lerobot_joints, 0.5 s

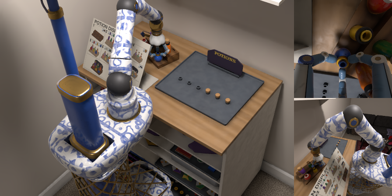R joints -32 45 -15 92 16 44 27, 538 187 64, 1 1 -100, 95 -31 1, 31, tips 0 -25 132, 20 10 131, -21 10 131. Torso joints 587. Base. Camera -722 -920 1409, 50 49 -71, 64 -76 -7
{"j1.pos": -31.6, "j2.pos": 45.0, "j3.pos": -14.9, "j4.pos": 92.5, "j5.pos": 16.0, "j6.pos": 43.7, "j7.pos": 27.2, "grip.pos": 21, "thumb_x.pos": 0.0, "thumb_y.pos": -24.7, "thumb_z.pos": 131.6, "index_x.pos": 19.6, "index_y.pos": 10.5, "index_z.pos": 131.4, "middle_x.pos": -20.6, "middle_y.pos": 10.0, "middle_z.pos": 131.4, "t1.pos": 587.5, "forward.pos": 0.0, "left.pos": 0.0, "turn_left.pos": 0.0}

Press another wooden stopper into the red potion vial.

{"j1.pos": -27.3, "j2.pos": 37.3, "j3.pos": -15.1, "j4.pos": 101.6, "j5.pos": 13.8, "j6.pos": 42.1, "j7.pos": 19.6, "grip.pos": 24, "thumb_x.pos": 0.0, "thumb_y.pos": -25.4, "thumb_z.pos": 132.7, "index_x.pos": 21.6, "index_y.pos": 12.8, "index_z.pos": 132.4, "middle_x.pos": -21.9, "middle_y.pos": 12.2, "middle_z.pos": 132.4, "t1.pos": 587.5, "forward.pos": 0.1, "left.pos": 0.1, "turn_left.pos": 0.0}
